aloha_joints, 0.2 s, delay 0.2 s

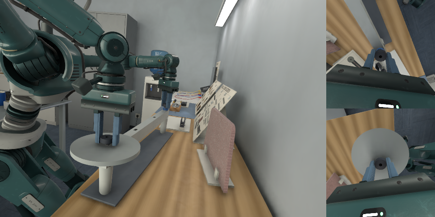R joints 26 134 -41 131 -61 61 124, 239 -435 154, 0 1 -100, -90 44 0, 31. L joints 96 0 -88 57 -86 95 -109, 534 -34 155, -1 0 -100, -24 97 0, 30. Torso joints 351. Base. Camera 210 -868 337, 34 91 -22, 94 -33 11
[1.668, -0.004, -1.537, 0.995, -1.501, 1.654, -1.895, 0.28, 0.453, 2.342, -0.717, 2.294, -1.073, 1.063, 2.171, 0.28, 0.351, 0.000, 0.000, 0.000]

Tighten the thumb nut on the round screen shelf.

[1.659, -0.003, -1.523, 0.988, -1.513, 1.657, -2.767, 0.22, 0.386, 2.384, -0.702, 2.285, -1.031, 1.022, 2.752, 0.23, 0.351, 0.000, 0.000, -0.001]
